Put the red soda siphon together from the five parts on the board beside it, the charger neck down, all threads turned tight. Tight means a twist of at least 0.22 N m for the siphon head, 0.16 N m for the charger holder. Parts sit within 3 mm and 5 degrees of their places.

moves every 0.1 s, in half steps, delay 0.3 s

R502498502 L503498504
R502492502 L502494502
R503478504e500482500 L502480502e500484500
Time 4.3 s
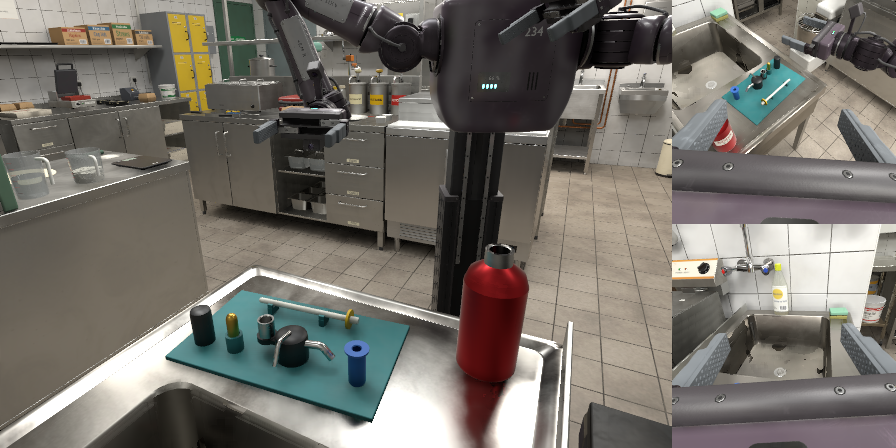C522 R482530415470507405404498530110e470464504 L576495432416550479477501597110e698495432

R503462504e498468500 L503462504e502466502
R503454504e498458500 L503454504e502456502
R503456504e498460500 L505456503e500458500
R502464502e496470499 L505466503e502466502
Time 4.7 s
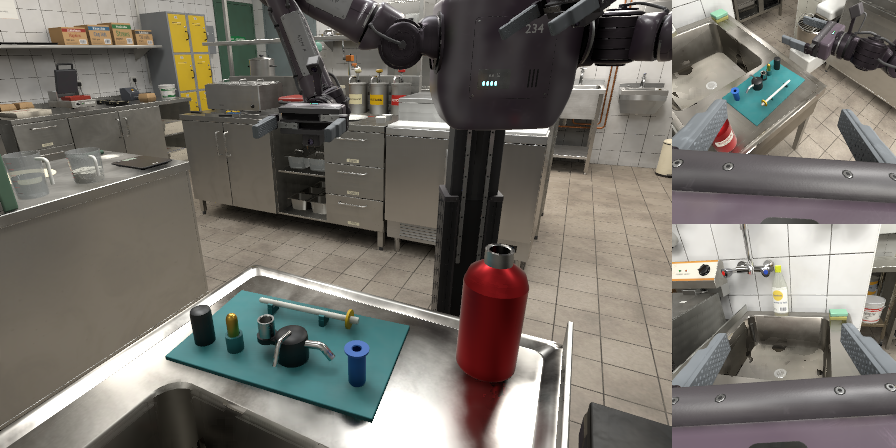C522 R482525415470507405405498530110e471459504 L576491432416550479477501597110e697491432

R502480502 L502482502
hold
hold
hold
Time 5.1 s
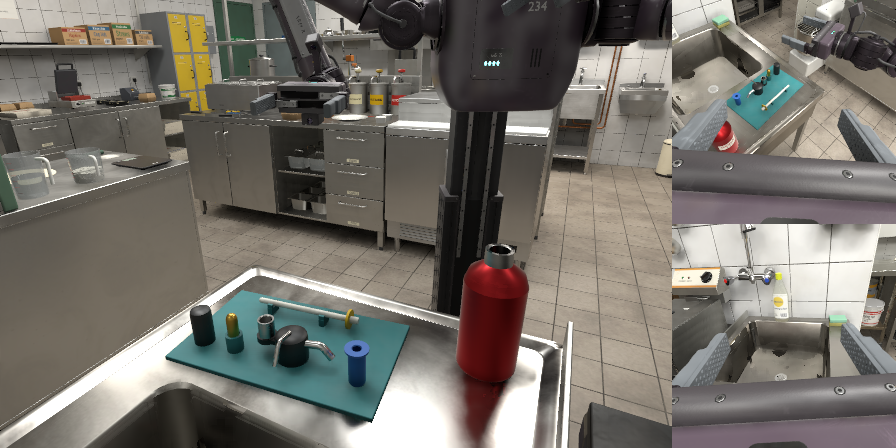C522 R482518415470507405404498530110e470452504 L576484432416550479477501597110e698484432

hold
hold
B505497493
B515489477
B526481460
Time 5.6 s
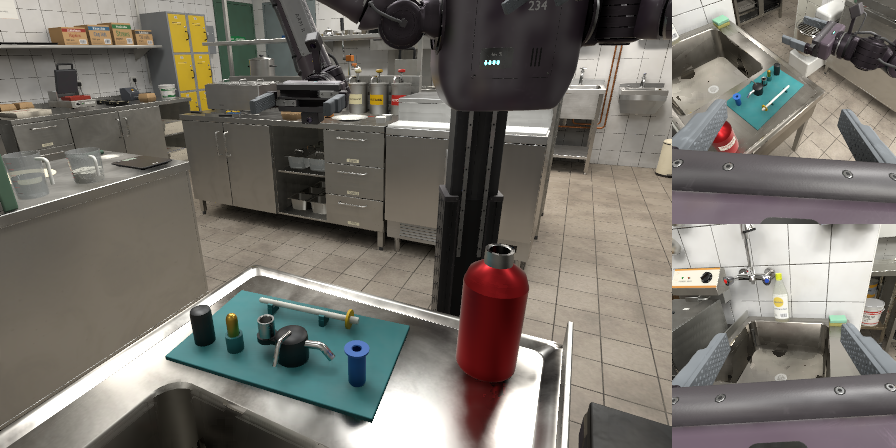C522 R482518415470507405404498530110e470452504 L576484432416550479477501597110e698484432

B532476451
B531477452
B524483464
B511492484
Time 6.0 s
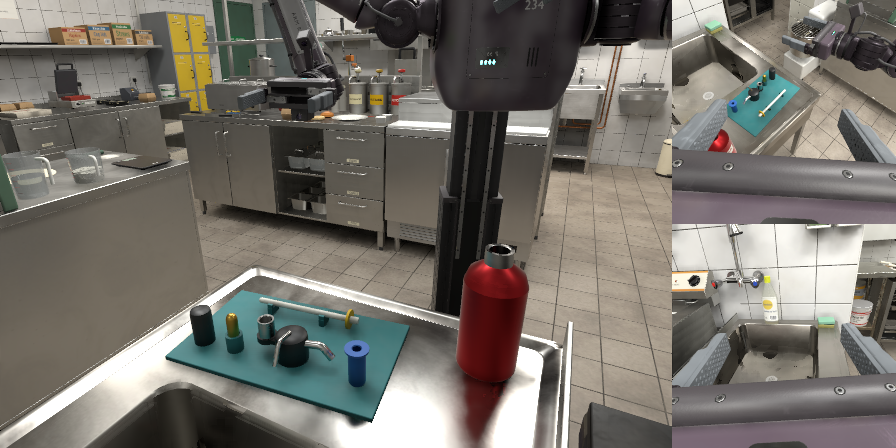C522 R469517419462507408407498538110e462452509 L565483427414549486485502599110e680484413

hold
hold
hold
hold
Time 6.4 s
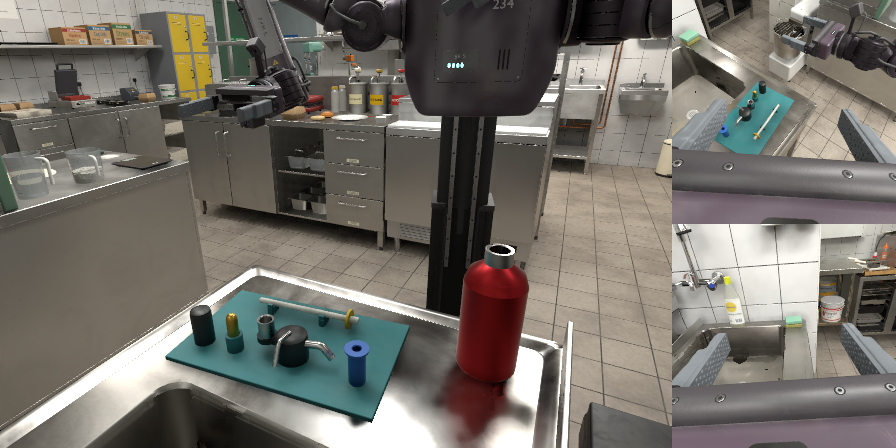C522 R450519420455508411411498546110e457451511 L545484420414551494494501600110e669484402

L482504489
hold
hold
hold
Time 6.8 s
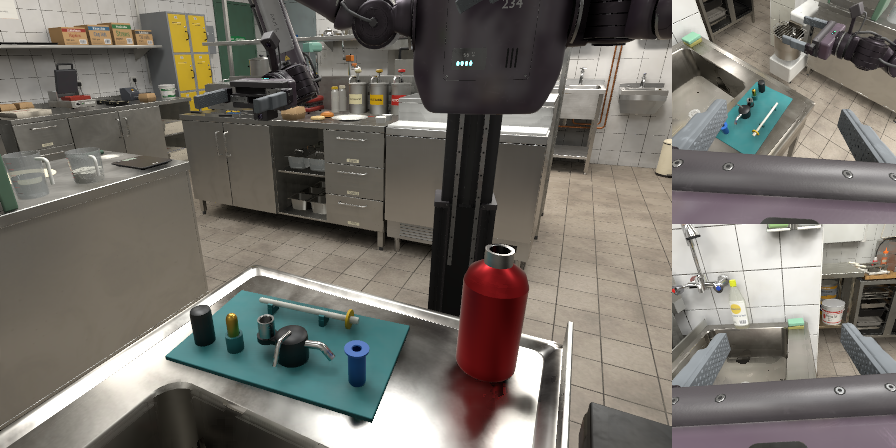C522 R454518422455507411411498545110e457452512 L550483423413549494494502600110e669484402

hold
R515506496502498500500e495508491 L506508497503502506500
R522520482506498497491e488512474 L500522486508506511500
R539538466514496496500e482522460 L499540470513510518500
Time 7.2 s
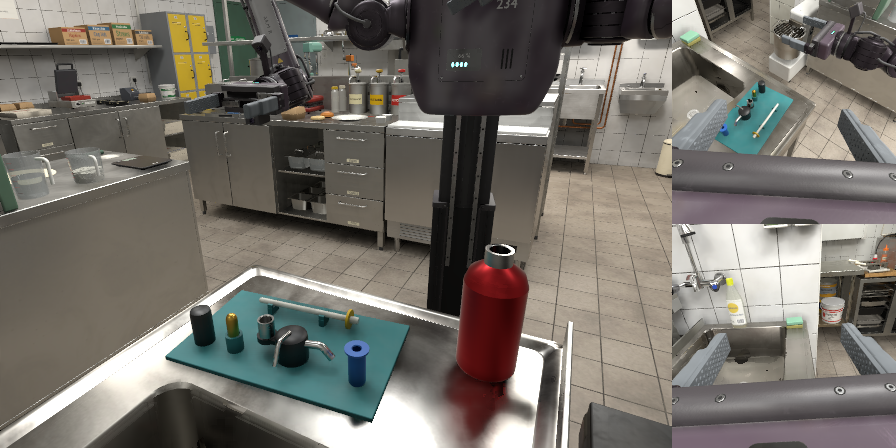C522 R453518421455507411411498545110e457452512 L548484422414550494494501600110e669484402

R559554452517492495483e474544474 L505556457518512525500
R575564448521490493500 L516570449517508530500
R581568447523488492475 L524576448513502530500
R579566449521488493500 L530574449508496525500
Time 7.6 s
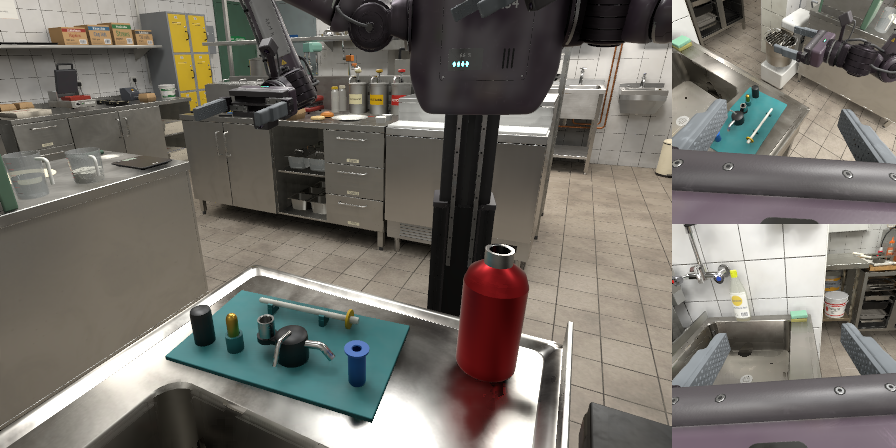C522 R459525416457515411410497543110e453458506 L548490418409541502500493600110e680498411

R571562452521490493500 L531572451505492521500
R566562453521490493492 L533572452503488518500
R571568448523490492500e528674514 L543578453500484512500
R580572443523488492492e542666483 L549582454497480509500
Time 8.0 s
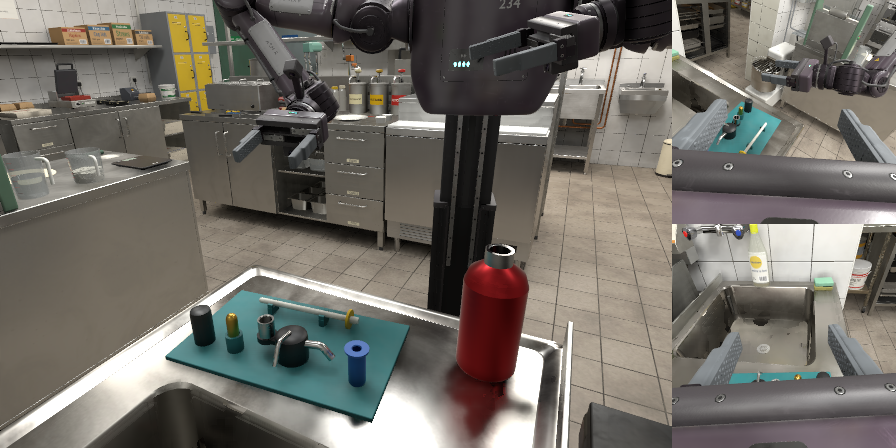C522 R475539403465531412407496535085e449485512 L553507405403522506502485599110e693505428

R587572438523486492500 L554586457497478507500
R583580438525486492491 L559592462494476503500
R571588438527486490500 L558598471490472498500
R554594441527486490492 L553598479489470494500
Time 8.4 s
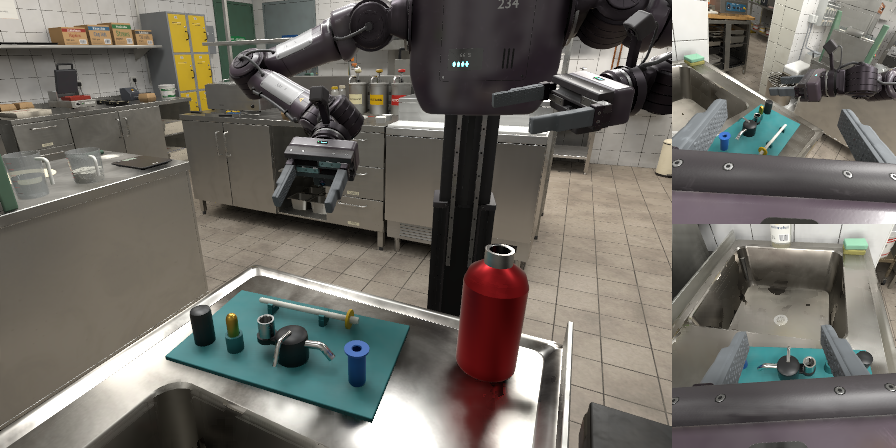C522 R490555391473548416404496528069e458521510 L562524395401513493491485598110e698502437

R532590448525488492500e566570445 L547590489488470490500
R518580459521490493500 L538576496488474490500
R510558472515492494500 L524550500491482491500
R506532485510494496500 L514528502495488495500
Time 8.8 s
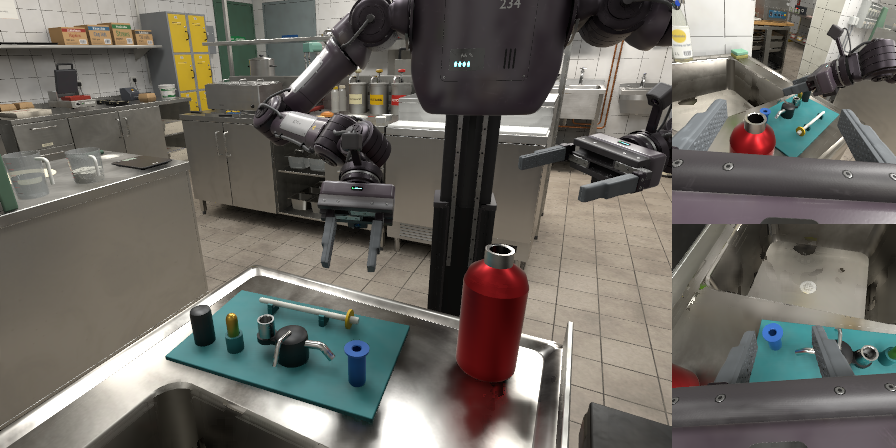C522 R504574377485565425402497518052e472540497 L575546388405514471470493595110e700501442

R501512496504498497500 L505512503
R500502500500500498497
R498498502500500500497 L498498502
R498498502500500500497
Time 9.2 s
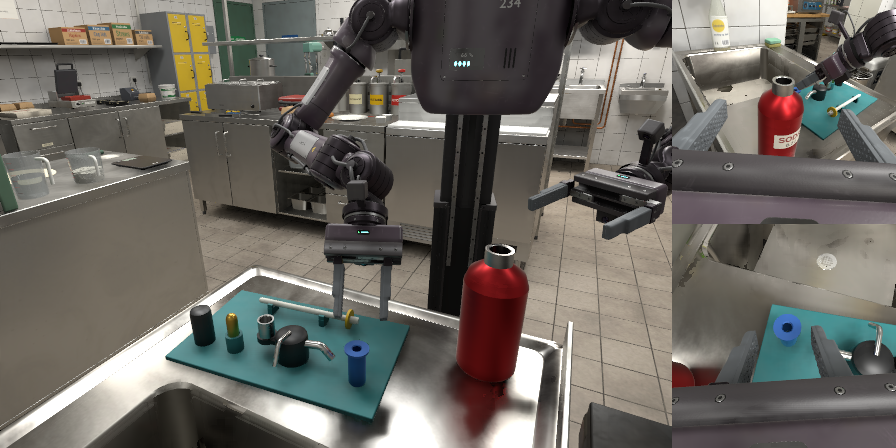C522 R506585371491573432401499513052e477544491 L580556388410517459458500591110e700503443

hold
hold
hold
hold
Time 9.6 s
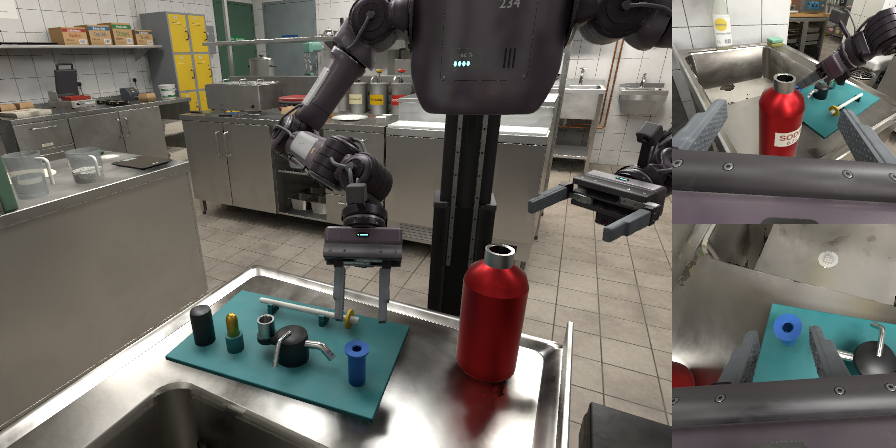C522 R505585371491573432401500513049e477544491 L580556388410517459458500591110e700503443

hold
R499498504 L499496504
hold
L499498504
R498498502
hold
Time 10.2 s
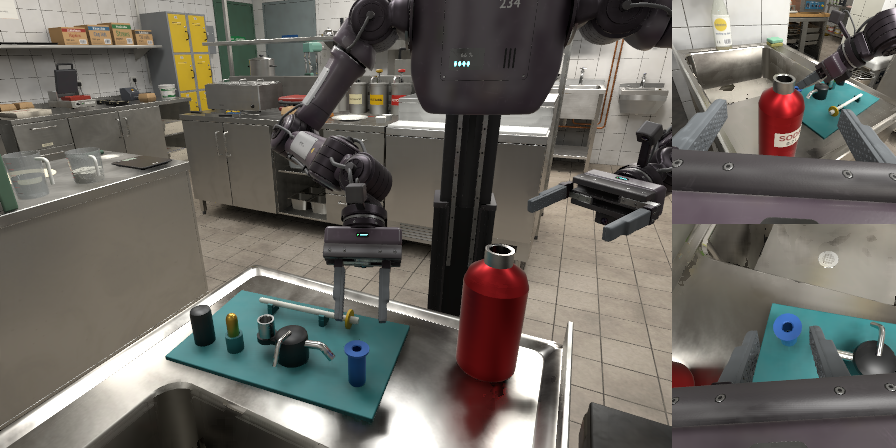C522 R505585371491573432401500513049e477544492 L580556388410517459458500591110e700503443

hold
R498504500
R493512495
R492522485
R494532473
R496530472
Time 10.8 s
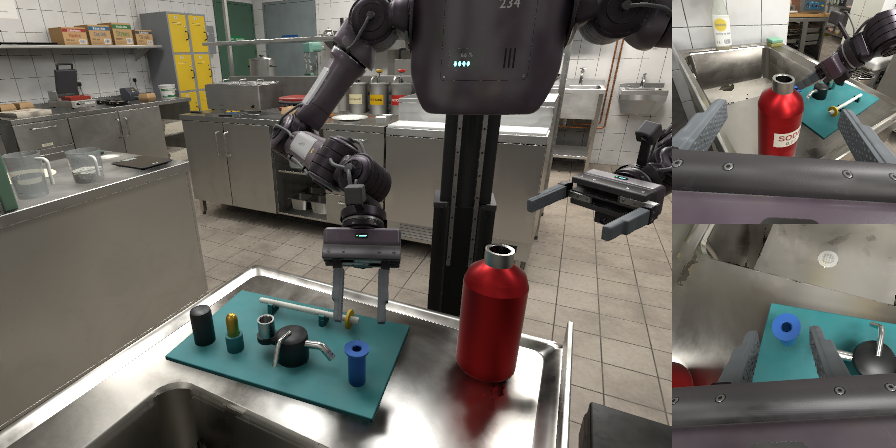C522 R505587370491573432401500513049e477544491 L580556388410517459458500591110e700503443

R497520480
R499510492
hold
hold
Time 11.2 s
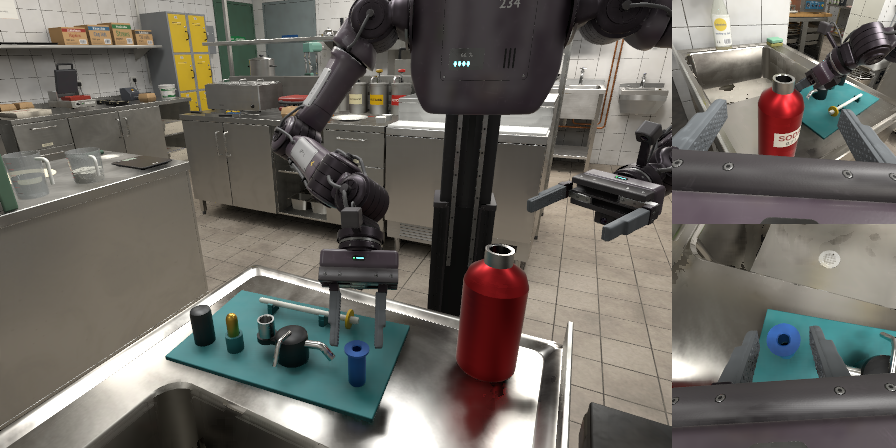C522 R504593365491573432401500513049e478545487 L580556388410517459458500591110e700503443

hold
R498500500500500500475
hold
R500500500
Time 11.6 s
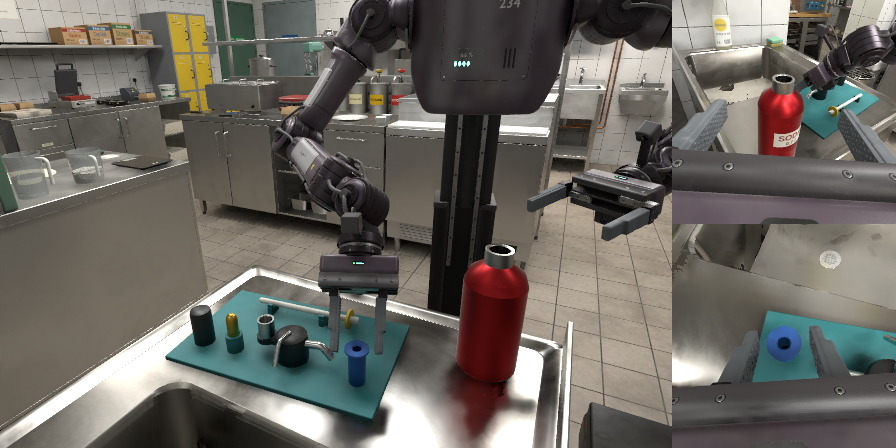C522 R504593365491573432401500513049e478545486 L580556388410517459458500591110e700503443

hold
hold
hold
hold
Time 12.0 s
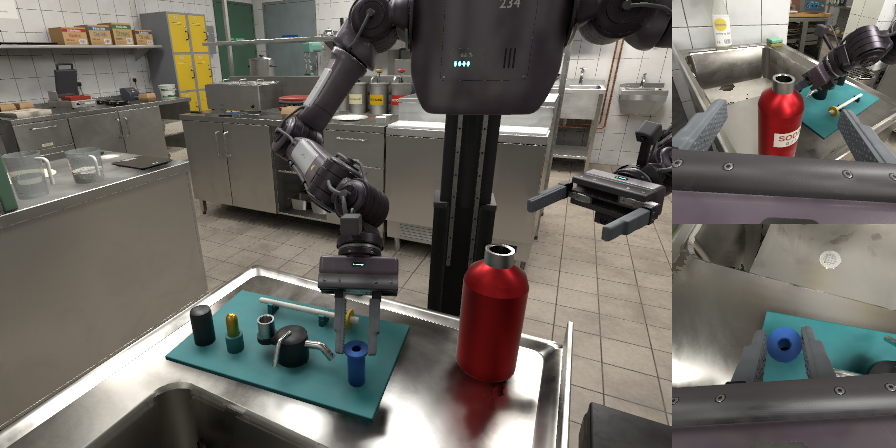C522 R503594364491573432401500513033e478545486 L580556388410517459458500591110e700503443

R500496502
R500486502
R500468502500498500500
R499440504500496500500e502502498
R501416504500496500500e509506493
R502396502500494500500e517510479
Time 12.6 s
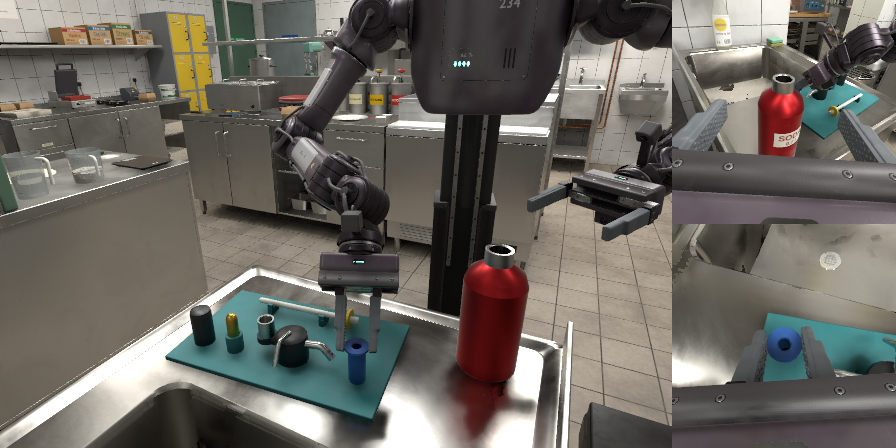C522 R504590364491573432401500513033e478545486 L580556388410517459458500591110e700503443

R502384500500494500500e530514461
R504382501500494500500e548516442
R509388503500494500500e561512424
R517420507502494500500e556506431
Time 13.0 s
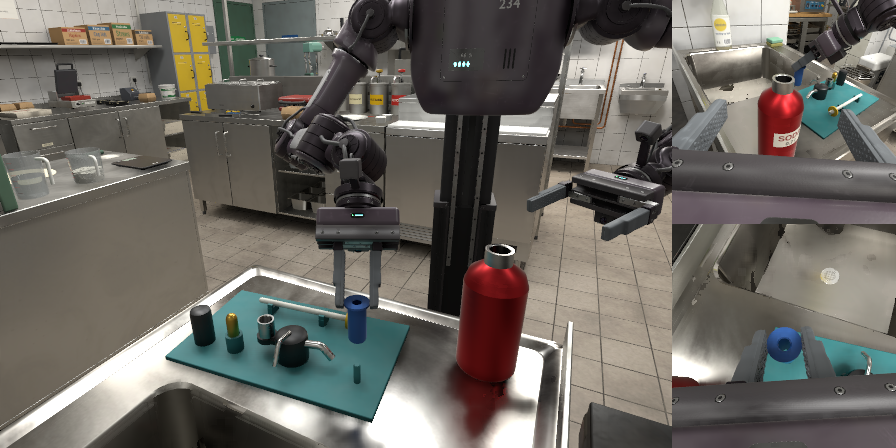C522 R504569364494572431400500508033e482547482 L580556388410517459458500591110e700503443

R530454508502494500500e543500449
R535470507500494500500e518492461
R537468506498494500500e452458465
R534472509500494500500e404424468
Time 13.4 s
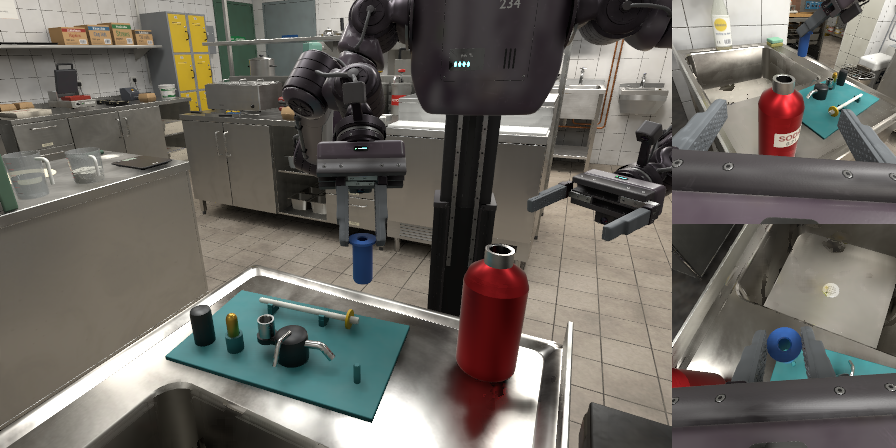C522 R508551365497573431400500504033e493548469 L580556388410517459458500591110e700503443

R545478515502492500500e412414467
R582480522502488500500e438412453
R612480527502486500500e462406435
R620480528502486500500e484404426
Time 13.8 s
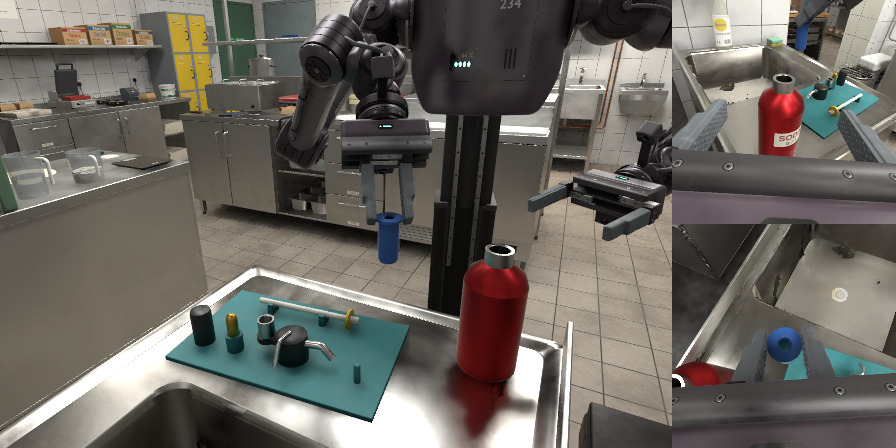C522 R517545366500572431400499499033e478536463 L580556388410517459458500591110e700503443

R614486527502486500500e503412429
R599496525502488498500e517430441
R574508521500490498500e516450461
R541518514e507468481
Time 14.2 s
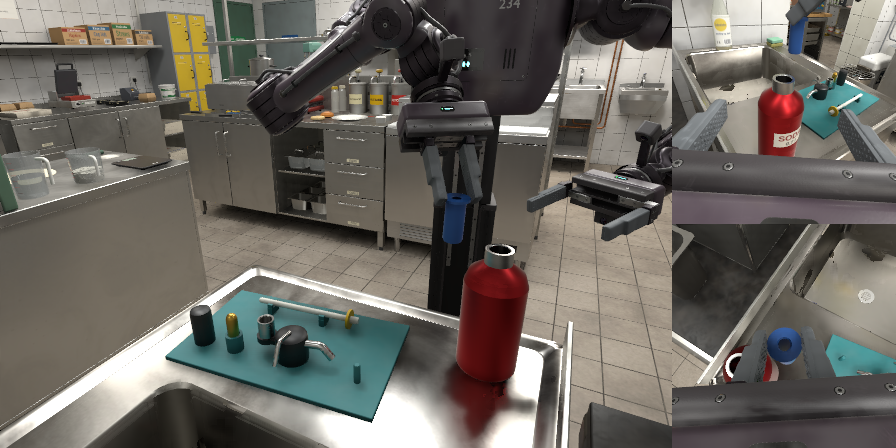C522 R542542371507573432401499489033e474515448 L580556388410517459458500591110e700503443

R515518508e499484494
hold
R498500502
hold
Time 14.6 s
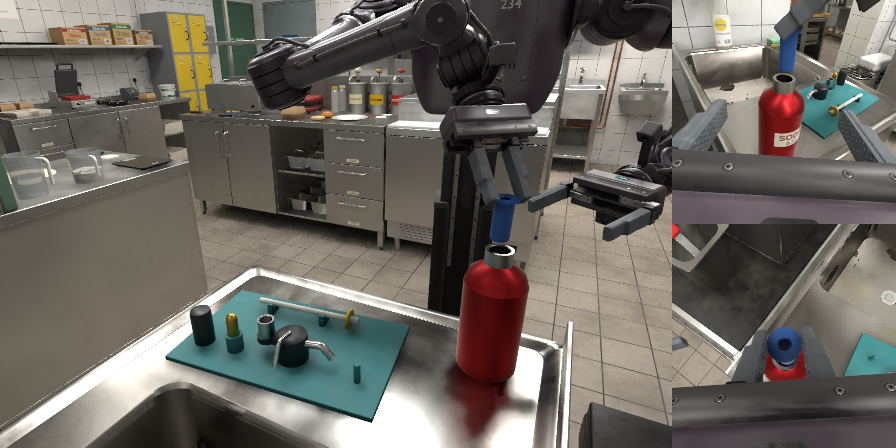C522 R553545373510573432401500485033e476507442 L580556388410517459458500591110e700503443

hold
R500506502
R500518502498500498500
R501530504
R501538504
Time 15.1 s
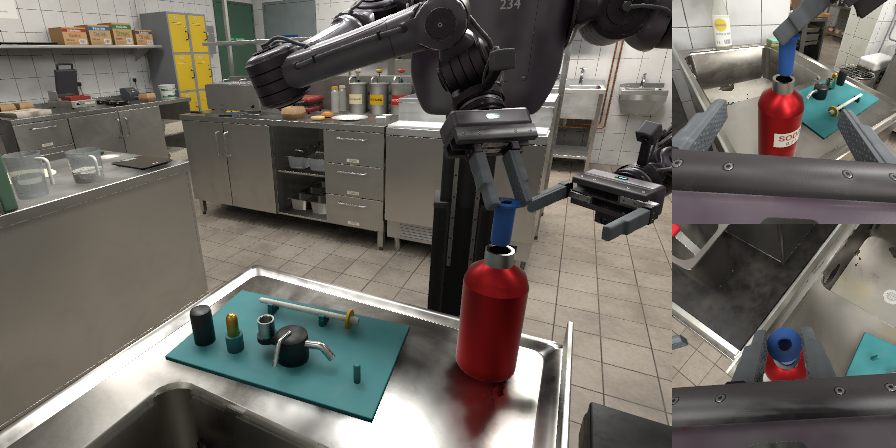C522 R553545373510572432401500484033e476508442 L580556388410517459458500591110e700503443

R499540504
R498540502
R498532502
R501522504500500500516
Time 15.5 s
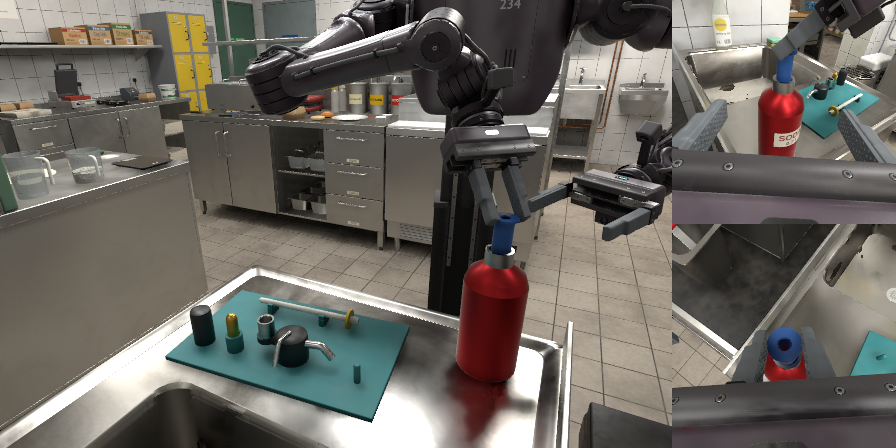C522 R553553373511572431401500485033e474512445 L580556388410517459458500591110e700503443

R499510504
R500502502
hold
hold
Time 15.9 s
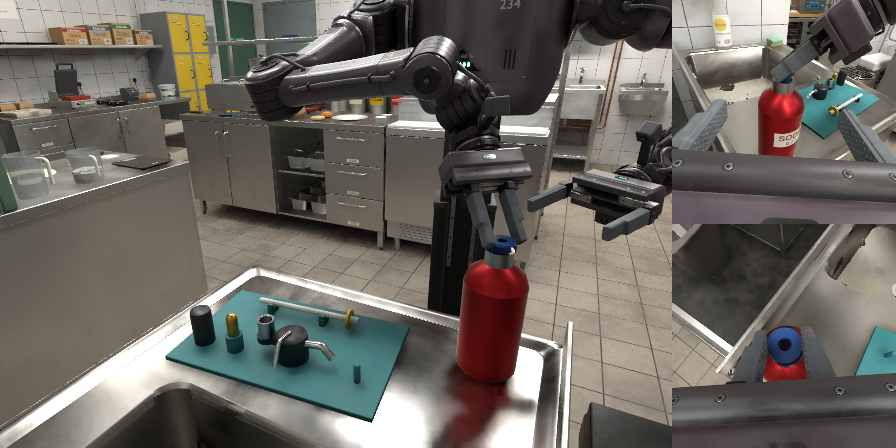C522 R553560373511572431401500485033e473514447 L580556388410517459458500591110e700503443

hold
hold
hold
R496488511
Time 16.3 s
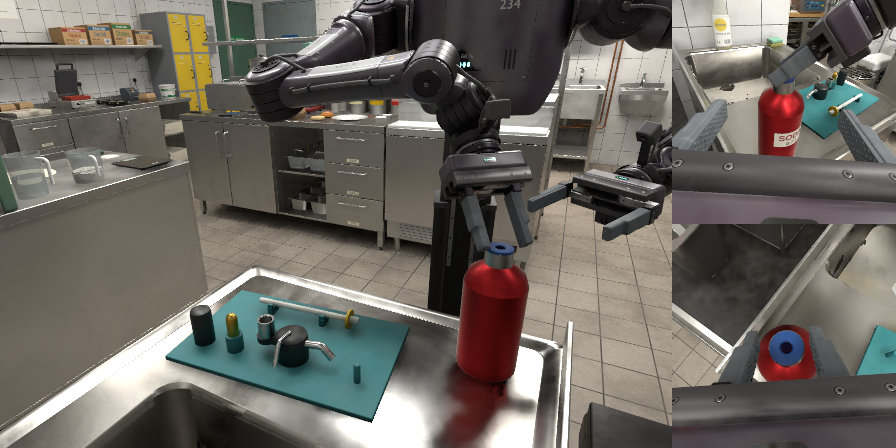C522 R554560373511572431401500485049e473514447 L580556388410517459458500591110e700503443

R493474521
R487458536500498502500
R477450550503492508500e483460497
R448478559512474526500e460422506
R417518564521456543492e444396527
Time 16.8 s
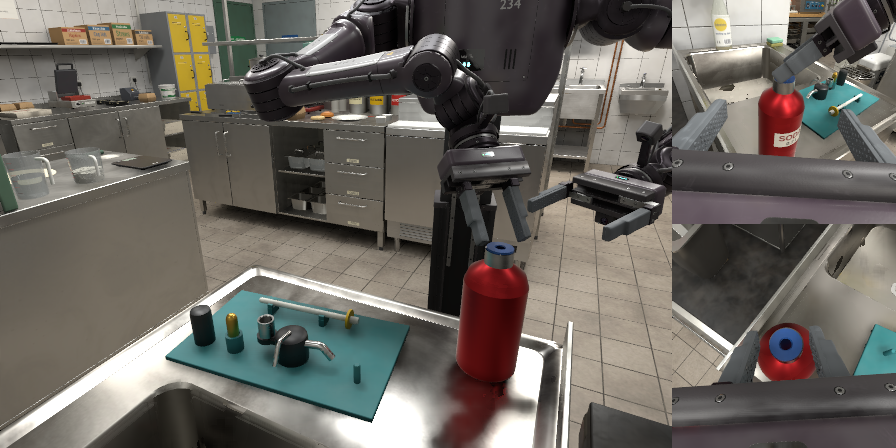C522 R553556376511572432401500484049e473513447 L580556388410517459458500591110e700503443

R398542562526446553500e445406539
R396550557529444554480e461440538
R401558552526448553500e474468530
R408568545524452547478
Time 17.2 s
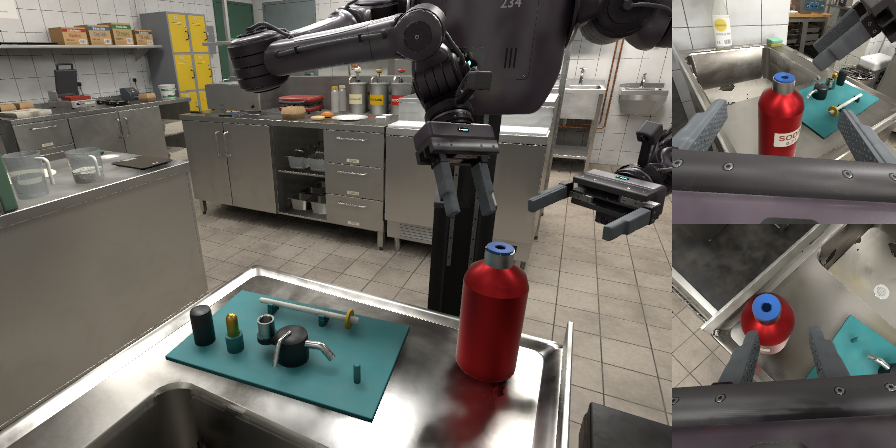C522 R540555389508581442410480460049e462494453 L580556388410517459458500591110e700503443

R423582528520462537500
R437594514515472528500
R452592505509478521500
R462580504506484515500
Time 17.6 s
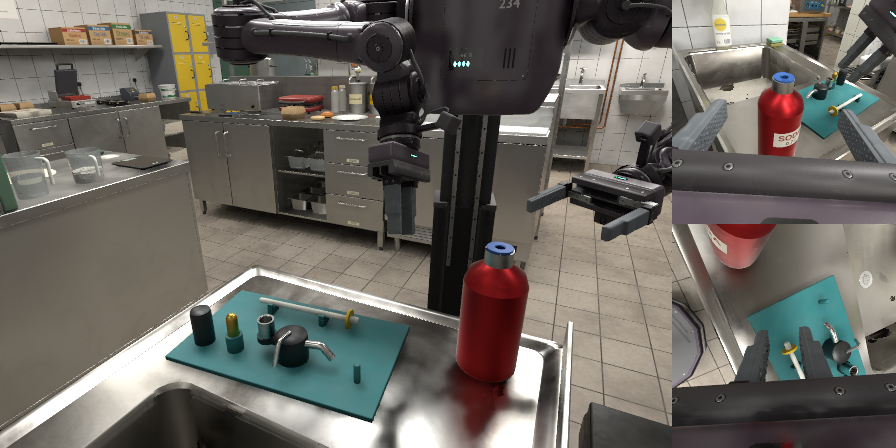C522 R519569399495591459443464426027e458492459 L580556388410517459458500591110e700503443

R474556504504490510500
R484532502503494506500
R494512501
hold
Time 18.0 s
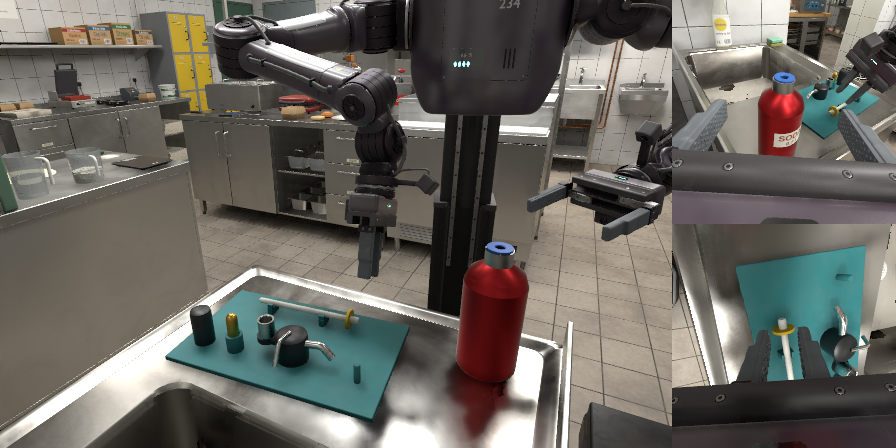C522 R509588400487593465461463416027e458498460 L580556388410517459458500591110e700503443

hold
hold
R498510498
R497524492498500502500
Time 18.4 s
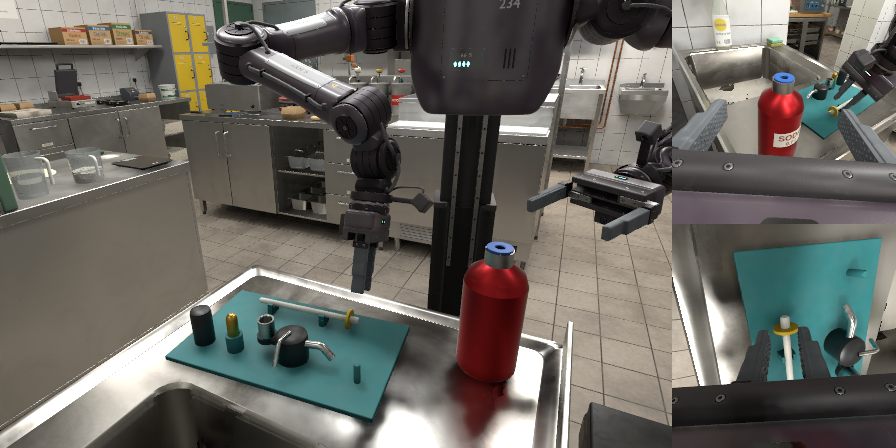C522 R508591400486593466463463415027e458498460 L580556388410517459458500591110e700503443

R494542485
R493552481
R493546483
R494530489
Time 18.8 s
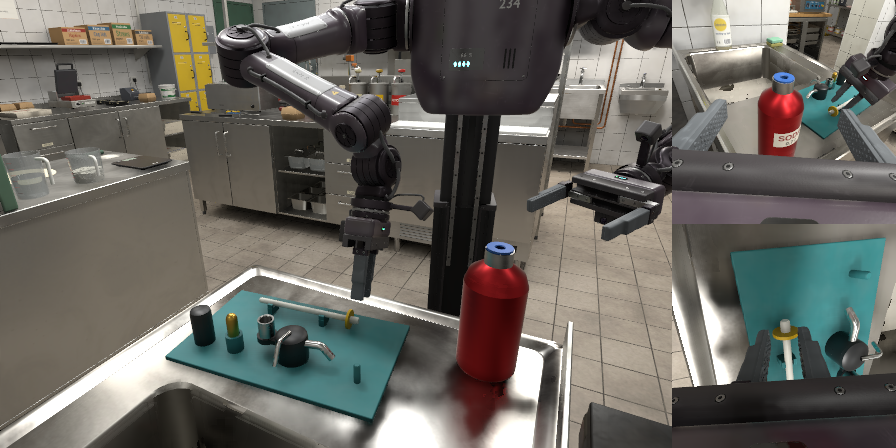C522 R507596397485593465463462415027e459500459 L580556388410517459458500591110e700503443

R497514496
hold
hold
hold
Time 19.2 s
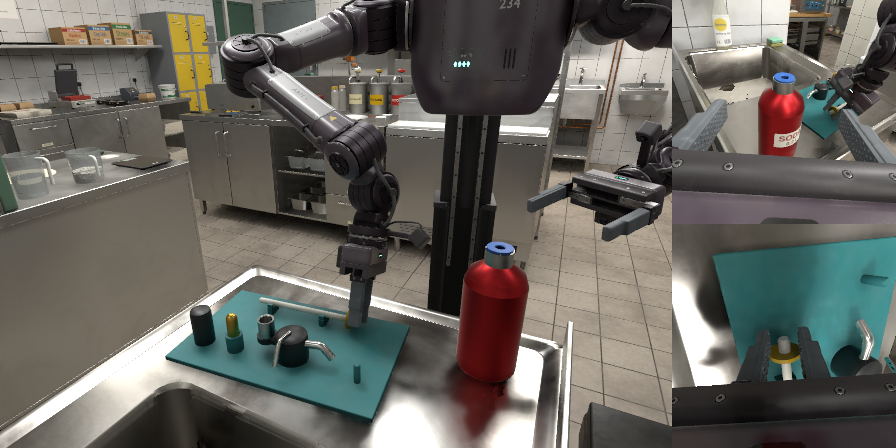C522 R506604394485593465463462415027e461504458 L580556388410517459458500591110e700503443

R498500502500500500473
hold
hold
R500500502
hold
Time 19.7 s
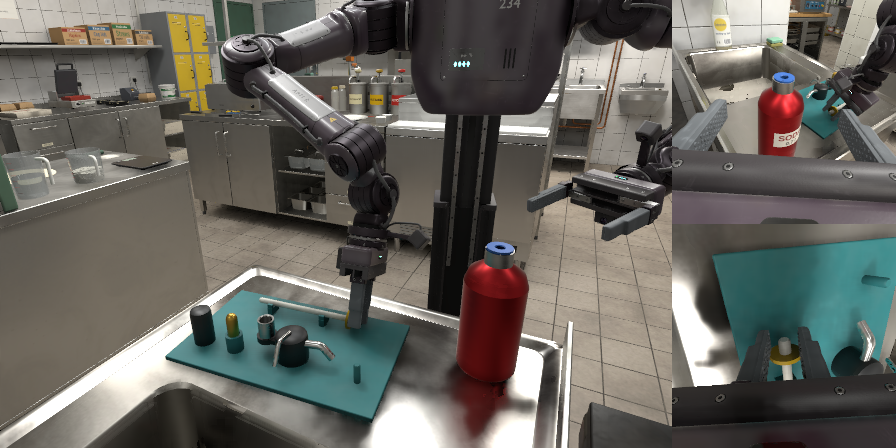C522 R506604395485593465463462415020e461504458 L580556388410517459458500591110e700503443

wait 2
R500496502
R500486502
R500468502
R504438499497500494500
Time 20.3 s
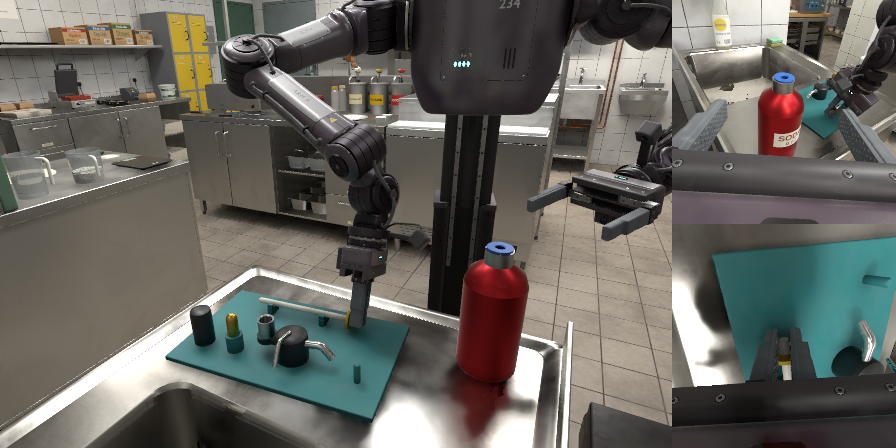C522 R506604395485593465463462415011e461504458 L580556388410517459458500591110e700503443

R510412496494500487500e475460524
R517392495488502474500e467454548
R525380492482504462500
R529376489477504457500
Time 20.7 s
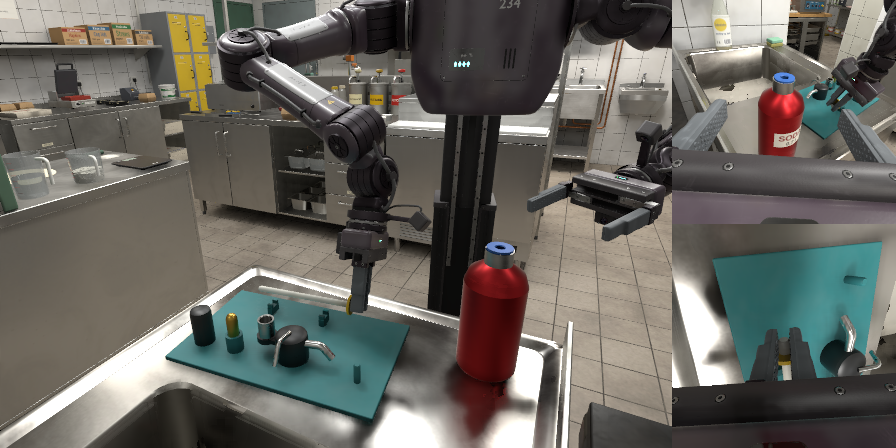C522 R507591394489592463461462416011e458498461 L580556388410517459458500591110e700503443

R530374487477504455500
R532374487477504455500
R536374484474504453500
R550378480474504449500
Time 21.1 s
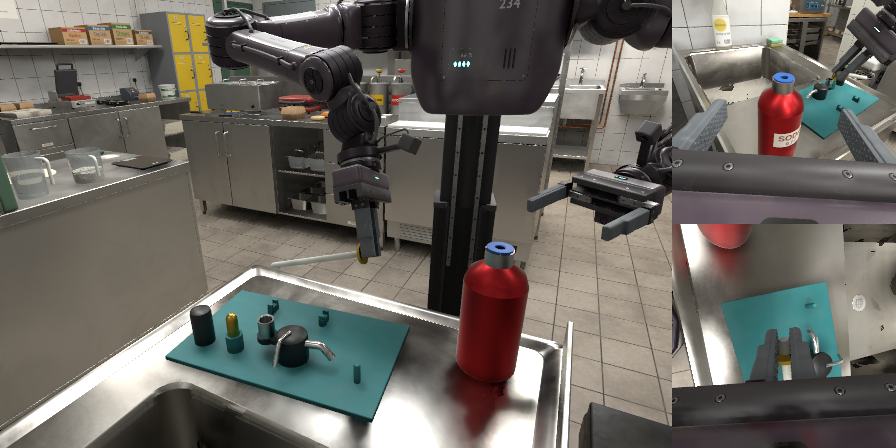C522 R513564391515584449447463424011e450491479 L580556388410517459458500591110e700503443

R563380476471504444500
R574386470468504440500
R580392467468506438500e500508500
R586394466468506436500e502514475
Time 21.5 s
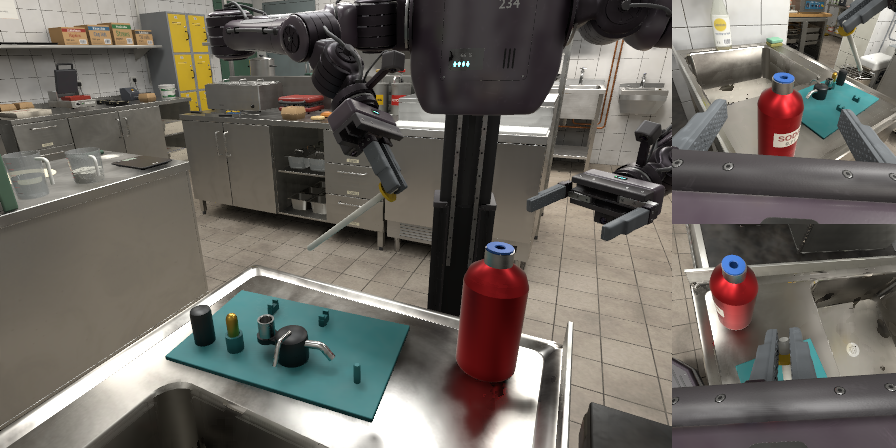C522 R524537387541561433432472432011e448488492 L580556388410517459458500591110e700503443

R584400467468506440500
R580426469472506450500
R575458472478504461500
R554490481488502476500
